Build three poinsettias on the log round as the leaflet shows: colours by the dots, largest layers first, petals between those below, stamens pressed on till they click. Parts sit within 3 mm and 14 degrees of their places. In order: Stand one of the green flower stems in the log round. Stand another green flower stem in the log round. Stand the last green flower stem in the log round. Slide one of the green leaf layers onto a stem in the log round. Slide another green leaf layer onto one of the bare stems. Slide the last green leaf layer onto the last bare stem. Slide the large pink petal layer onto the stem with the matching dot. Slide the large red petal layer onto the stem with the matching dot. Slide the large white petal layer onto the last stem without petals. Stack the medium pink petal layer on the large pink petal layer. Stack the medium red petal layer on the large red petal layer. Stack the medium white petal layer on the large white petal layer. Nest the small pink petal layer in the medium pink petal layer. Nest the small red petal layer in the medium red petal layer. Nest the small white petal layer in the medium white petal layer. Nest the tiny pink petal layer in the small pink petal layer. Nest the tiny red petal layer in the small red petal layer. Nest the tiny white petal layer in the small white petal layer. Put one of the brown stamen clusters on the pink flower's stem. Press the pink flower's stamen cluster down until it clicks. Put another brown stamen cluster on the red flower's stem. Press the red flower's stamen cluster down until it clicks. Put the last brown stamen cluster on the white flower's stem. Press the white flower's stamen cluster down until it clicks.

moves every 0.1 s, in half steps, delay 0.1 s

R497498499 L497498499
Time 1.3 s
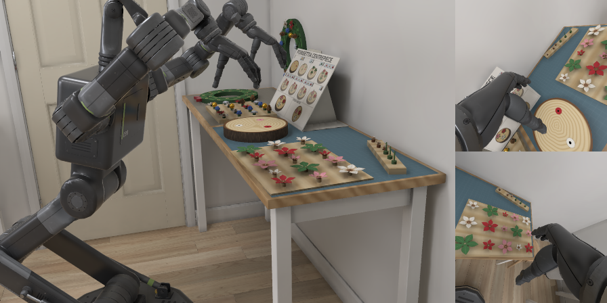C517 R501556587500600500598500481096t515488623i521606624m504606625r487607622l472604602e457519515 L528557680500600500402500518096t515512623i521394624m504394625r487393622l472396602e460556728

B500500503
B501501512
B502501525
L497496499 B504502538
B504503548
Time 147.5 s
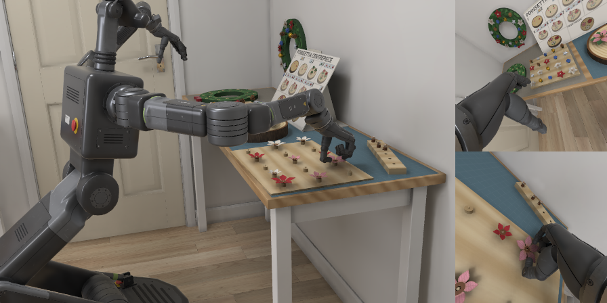C517 R572618589500600500594500534020t516523606i517572607m506544569r490540562l479539556e494568524 L436557760500600500415500447096t515512623i521394624m504394625r487393622l472396602e355557750

R498494501t501502500
R498490501
R498482501
R499476498
R499470498
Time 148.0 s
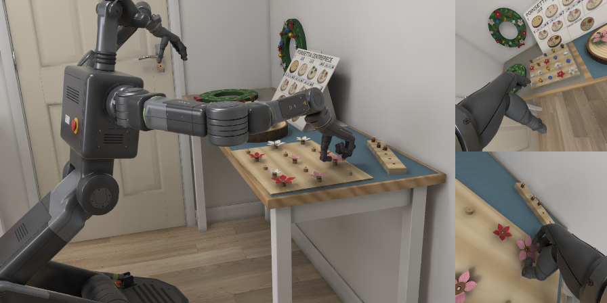C517 R572616589500600500594500534020t517523606i517571608m506544568r491541561l478540555e494567524 L436557760500600500415500447096t515512623i521394624m504394625r487393622l472396602e355557750

R499470498
R497474499
hold
hold
hold
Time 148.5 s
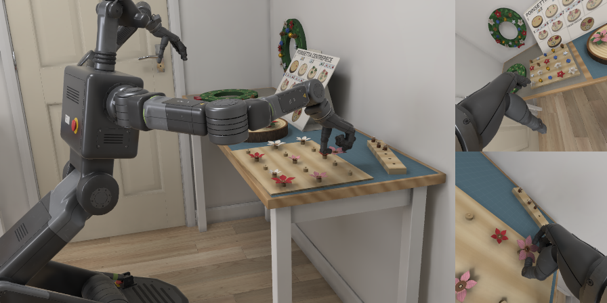C517 R572611589500600500594500534020t517523606i517571608m506544568r491541561l479540555e494566524 L436557760500600500415500447096t515512623i521394624m504394625r487393622l472396602e355557750

R494496510500498500500
R490494524500496500500
R481490552499492498500e512490518
R472488573497488499500
R461484595499484498500
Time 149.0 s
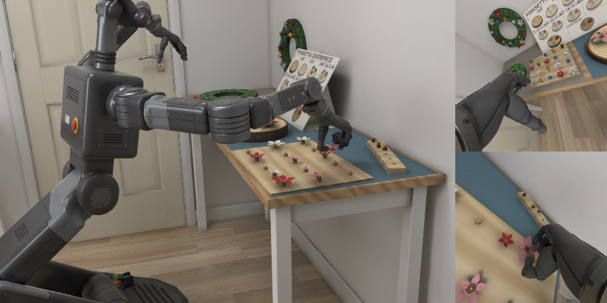C517 R570610595500600500593500537020t517523606i517571608m506544568r491541561l479540555e495566525 L436556760500600500415499447096t515512623i521394624m504394625r487393622l472396602e354557750

R458486605497482499500
R456482611499480498500
R457480613499478498500e533490560
R456482611500476500500e532486562
R456482611499476498500
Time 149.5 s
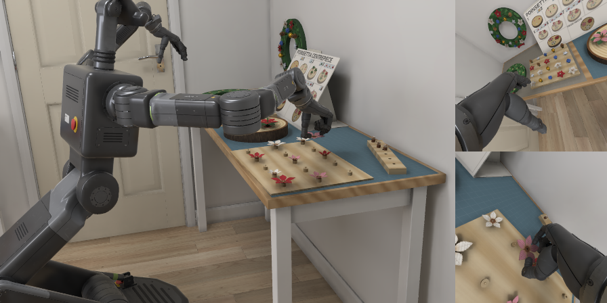C517 R560607623502600499585499553020t517523606i517571608m506544568r491541561l479540555e504563540 L436557760500600500415500447096t515512623i521394624m504394625r487393622l472396602e354556750

R455482609499476498500
R458480610499476498500
R457482608499474498500
R456482611499474498500e520488587
R456482611499474498500e515484585
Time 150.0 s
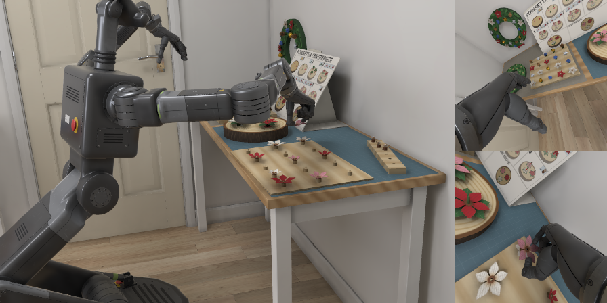C517 R551603647503600498573499568020t517523606i517571608m506544568r491541561l479540555e509562554 L436557760500600500415500447096t515512623i521394624m504394625r487393622l472396602e354557750

R458482610499474498500
R457484608499474498500
R458484605499474498500
R458486605499476498500
R457488608501480497500e490490599
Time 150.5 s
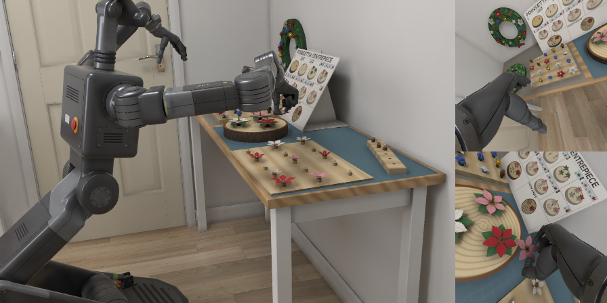C517 R540599676505600496556500583020t517523606i517571608m506544568r491541561l479540555e511559580 L436557761500600500415499447096t515512623i521394624m504394625r487393622l472396602e354557750

R455488609502482499500e484490600
R457488608501482497500e477490604
R461490599499482498500
R464490588499484498500
R475492562502490499500
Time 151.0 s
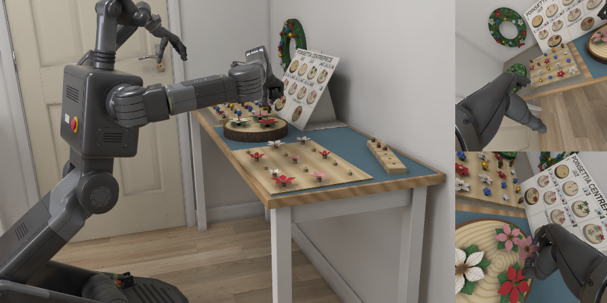C517 R531598700506600496543501590020t517523606i517571608m506544568r491541561l479540555e507558600 L436557761500600500415500447096t515512623i521394624m504394625r487393622l472396602e354557750

R483494539502494499500
R493496516
hold
hold
hold
hold
